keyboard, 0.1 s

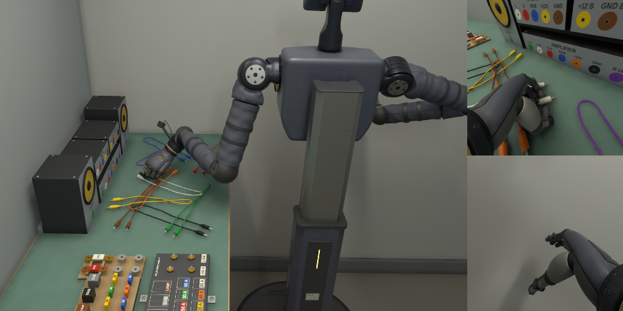R 549 726 1755, -1 71 71, -1 -71 71, 96, tips 15 -12 123, 21 106 124, 4 106 125, -13 107 122, -28 104 102. L -320 933 1525, -41 87 26, 54 0 84, 10, tips 18 -29 106, 18 -64 107, 6 -44 74, -10 -40 66, -21 -39 59. Base. Camera 929, 1 48 88, 100 -2 0

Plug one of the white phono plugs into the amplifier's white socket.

-
